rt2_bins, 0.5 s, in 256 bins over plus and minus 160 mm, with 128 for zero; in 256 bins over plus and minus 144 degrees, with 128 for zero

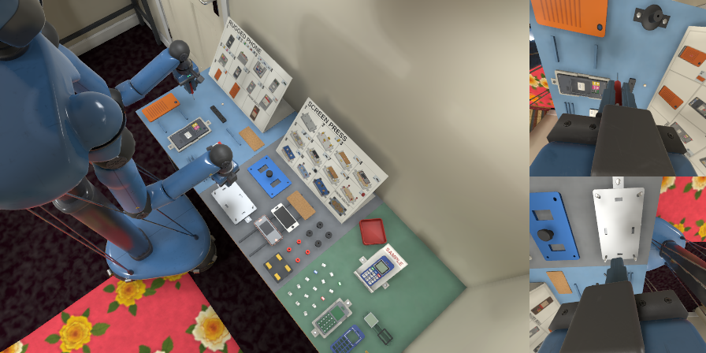R 367 -271 136, -1 -1 -100, -99 -15 1, 0. L 495 174 147, 0 0 -100, 100 0 0, 14. Base. Camera 151 -775 1407, 25 31 -92, 79 -62 0

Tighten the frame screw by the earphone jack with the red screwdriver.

0 128 128 128 128 128 128 254 105 80 108 128 128 171 254 128 128 128
